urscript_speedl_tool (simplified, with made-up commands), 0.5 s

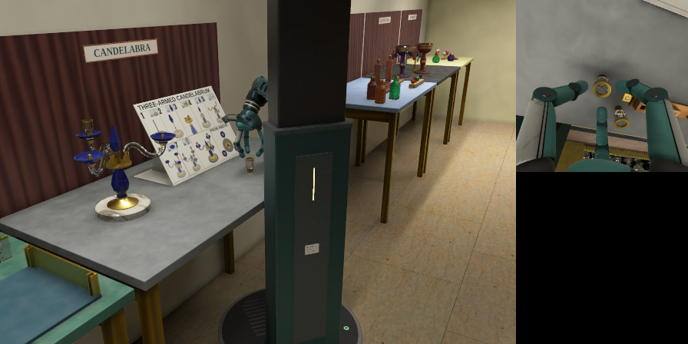R -41 509 1589, 0 100 0, 73 0 68, 49, tips 0 -33 153, 29 17 153, -28 16 152. Base. Camera 587, -1 35 94, 100 2 0

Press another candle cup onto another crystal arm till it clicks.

speedl(in_tool([-0.002, 0.001, 0.073, 0.00, 0.00, 0.00]), a=5)
rq_move(205)
set_thumb([0.000, 0.024, 0.000])
set_index([-0.019, -0.011, 0.000])
set_middle([0.016, -0.008, 0.002])
set_base([0.000, 0.000, 0.000])
